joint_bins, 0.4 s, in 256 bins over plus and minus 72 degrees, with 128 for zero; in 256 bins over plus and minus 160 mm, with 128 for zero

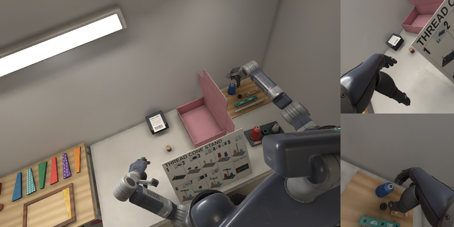R joints 29 61 -45 47 28 -61 17, 707 -331 147, -1 1 -100, 97 -22 -1, 55, tips 15 12 124, 24 82 126, 6 82 126, -10 40 66, -21 39 60. L joints 50 29 -5 107 42 -115 -46, 401 381 218, 0 0 -100, -90 43 0, 96, tips 15 12 123, 21 -106 124, 4 -106 125, -13 -107 122, -28 -104 102. Torso joints 646. Base. Camera 16 249 1151, 56 -10 -82, -41 -89 -18

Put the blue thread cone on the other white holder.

121 133 130 112 129 135 128 148 128 128 128 128 128 128 128 128 128 128 128 128 128 128 128 128 128 128 128 128 128 128 255 128 128 128 128 128 128 128 128 128 128 128 128 128 128 128 128 128 128 128
